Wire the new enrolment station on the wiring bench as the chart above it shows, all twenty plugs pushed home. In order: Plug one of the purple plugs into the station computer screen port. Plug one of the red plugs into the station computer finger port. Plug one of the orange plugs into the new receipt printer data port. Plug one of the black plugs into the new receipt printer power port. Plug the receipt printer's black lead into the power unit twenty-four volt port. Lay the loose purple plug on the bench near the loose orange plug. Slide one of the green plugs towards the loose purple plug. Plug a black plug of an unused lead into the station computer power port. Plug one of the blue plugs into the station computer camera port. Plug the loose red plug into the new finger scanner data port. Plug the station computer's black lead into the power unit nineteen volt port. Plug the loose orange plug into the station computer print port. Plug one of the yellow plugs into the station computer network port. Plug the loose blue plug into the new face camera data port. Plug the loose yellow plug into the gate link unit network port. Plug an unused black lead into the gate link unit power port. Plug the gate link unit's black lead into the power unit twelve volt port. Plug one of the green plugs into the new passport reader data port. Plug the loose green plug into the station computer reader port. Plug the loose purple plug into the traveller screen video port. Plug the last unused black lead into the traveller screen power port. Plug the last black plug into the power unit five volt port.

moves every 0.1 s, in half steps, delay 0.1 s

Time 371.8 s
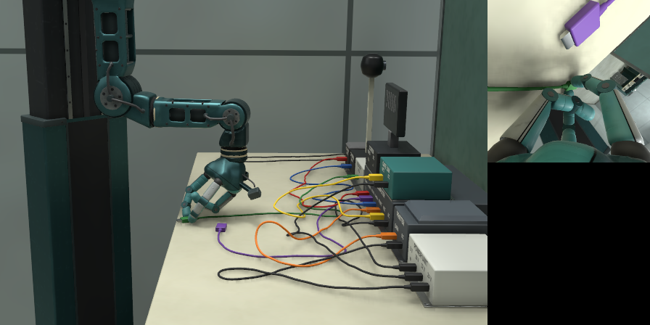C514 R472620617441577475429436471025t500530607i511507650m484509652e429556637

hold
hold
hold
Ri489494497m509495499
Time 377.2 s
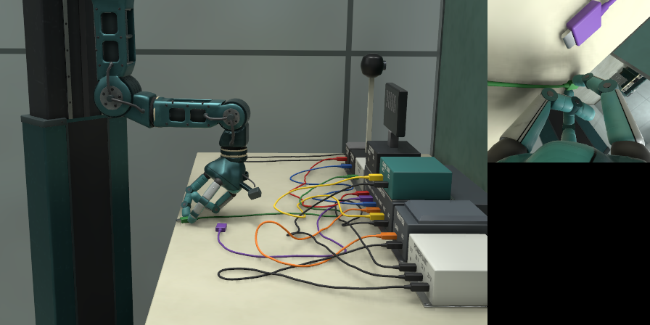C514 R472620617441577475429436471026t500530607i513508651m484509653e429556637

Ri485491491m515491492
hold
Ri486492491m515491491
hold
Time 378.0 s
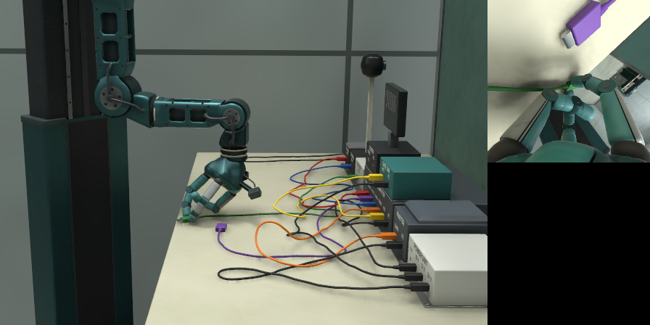C514 R472619617441577475429436471024t500529607i512507650m484509652e429556637

R504472544502462501500
R507478561501446503500
R510480570499438502500
R514482572500436500500
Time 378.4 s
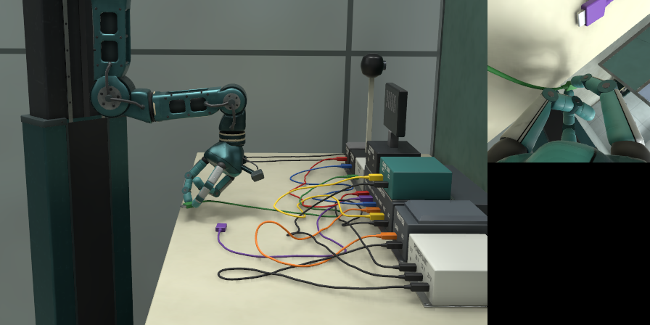C514 R473613625448577462438436455025t500530607i512507650m484509652e426556636

R516482572502436501500
R520484570502436501500
R523486569502434501500
R526488568501434503500
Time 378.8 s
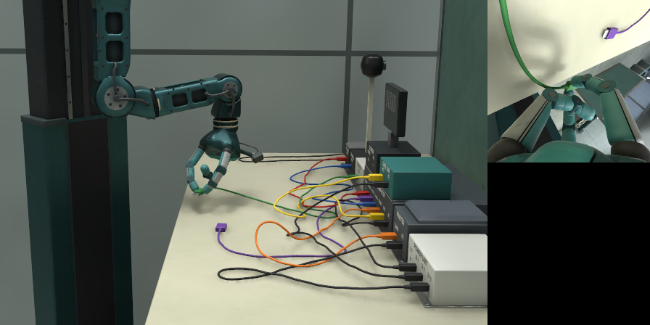C514 R477609639471576442465435432024t500529607i512507650m484509652e427556635

R530488569501436503500
R538488569502436501500
R541490567502436501500
R545492562501436503500
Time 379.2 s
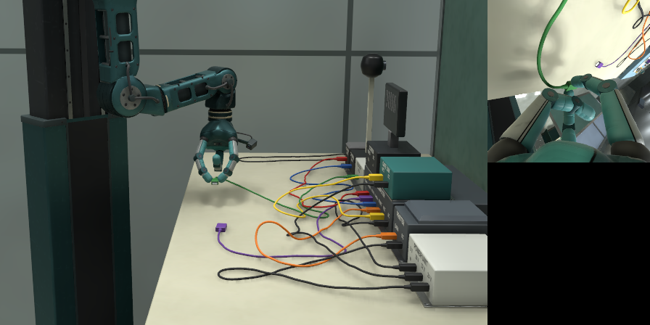C514 R484607653500576435500435424025t500530607i512507650m484509652e432556637

R550492558501436503500
R557492548500434500500
R561492539500434500500
R566494528499436502500
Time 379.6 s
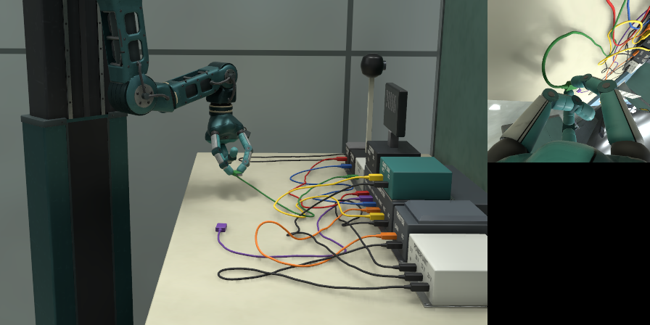C514 R495605665528576441535435433024t500529607i512507650m484509652e437556642

R571496520499436502500
R578496514500436500500
R580496511500438500500
R586496508500442500500
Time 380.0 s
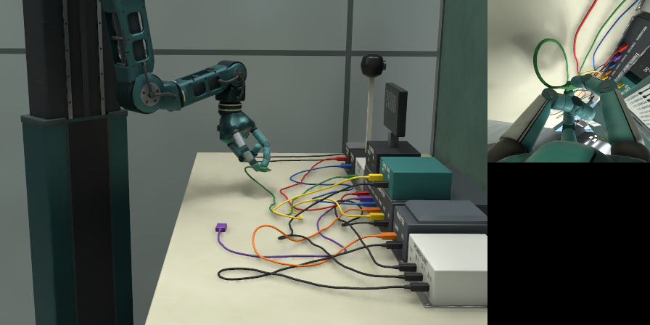C514 R510604670551576459561435455025t500530607i512507650m484509652e441555644

R595498506500444500500
R607498503500452500500
R616498497498458499500
R613498490498468499500
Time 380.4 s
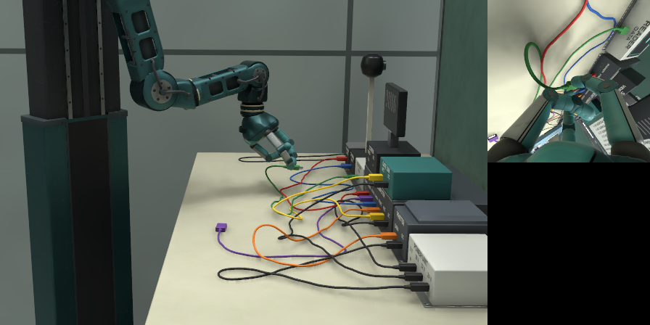C514 R530604672562576481574435482024t500529607i512507650m484509652e450553647

R601500484497476501500
R583500481500486500500
R567500483500492500500
R549500485500496500500
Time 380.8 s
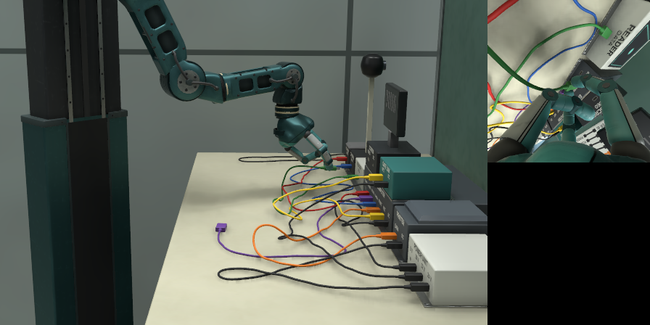C514 R551604669564576492576435496025t500530607i512507650m484509652e465548650

R535500488
R519500494
hold
hold
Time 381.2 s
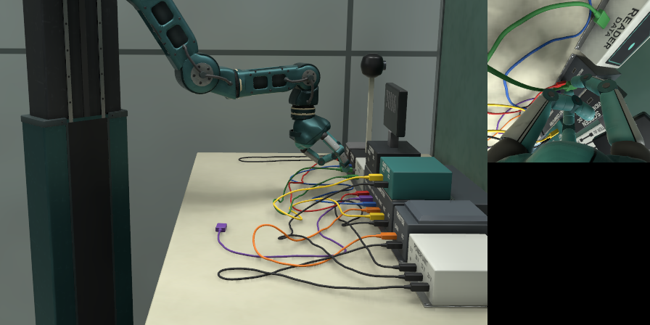C514 R559604667564576493576435497024t500529607i512507650m484509652e472544650

hold
R501518498498500499500
R505536496499502497500
R511546495499504497500
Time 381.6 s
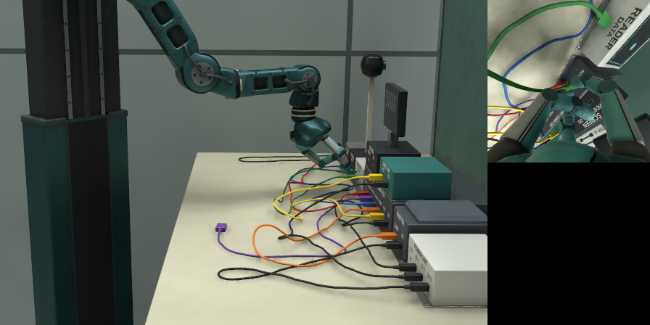C514 R559606667565576493576435497025t500530607i512507650m484509652e473544650

R511544495499504497500
R512534496
R513522499498502499500
R514512500
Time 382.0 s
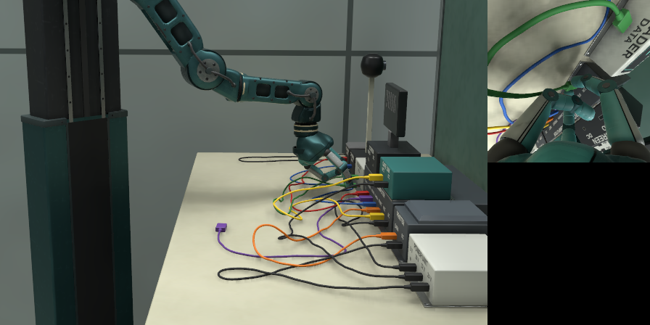C514 R562614666566575491575434496024t500529607i512507650m484509652e476542651

R512506501500500500500
hold
hold
hold
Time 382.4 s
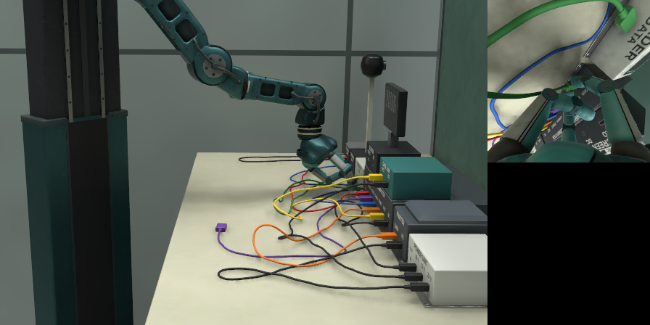C514 R564616666566575490575434496025t500530607i512507650m484509652e479540652

hold
R503502502502500501500
R508502503
R512500501
R513500499
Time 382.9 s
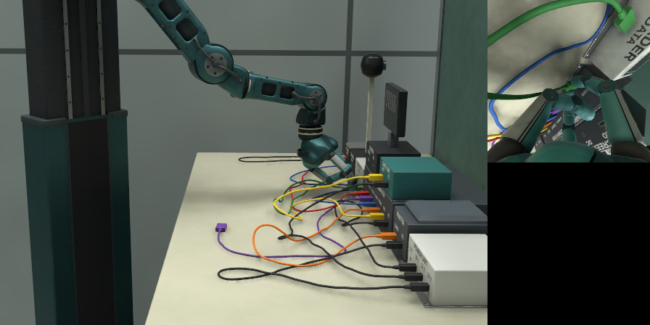C514 R564616666566575491575434495024t500530607i512507650m484509652e480539652

R514500500
R517498500
R519498501
R523498501
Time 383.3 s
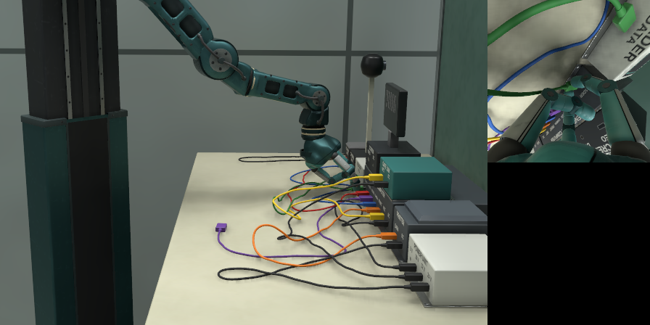C514 R566616666565575491575434495024t500530607i511506649m484509652e483537653

R527500499
R528500498
R526500498t500500499
R517500500
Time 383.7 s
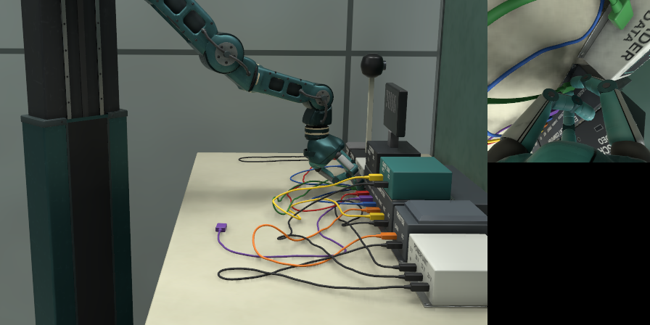C514 R568616666565575491575434495024t500530607i511506649m483510651e487533654

hold
R513498499t500500501i490494495
R506500499i490494494m513493494
R498498499
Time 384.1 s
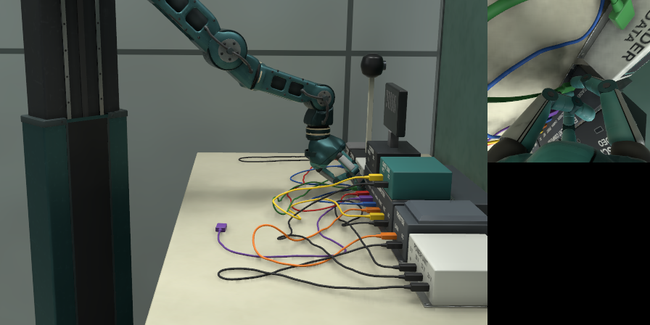C514 R568616666565575491575434495024t500529606i511506649m483510651e488532654

R496498499
hold
hold
Rt500500499
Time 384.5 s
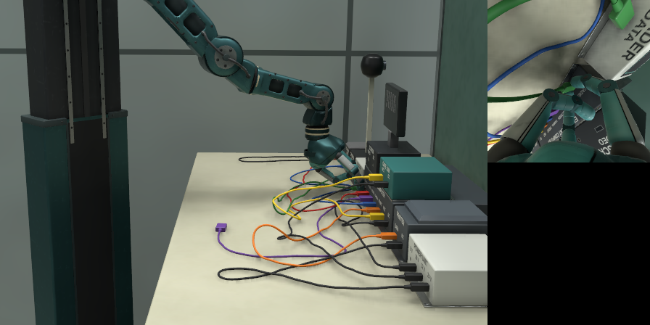C514 R568616666565575491575434495025t500530607i511506649m483510652e485535653

Ri505503499m498501500
Ri507504499m496502500
Ri507504499m495503500
Ri507504498
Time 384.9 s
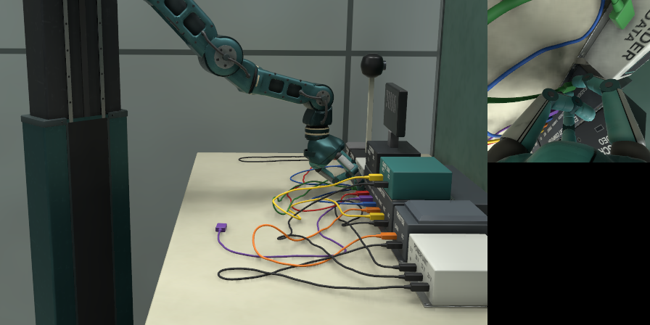C514 R568616666565575491575434495028t500530606i514508648m482511652e485535653

R500500500i505503501m499500500
Ri502501503m502499500
Rt500500501i498499503
Ri497498503m502499501
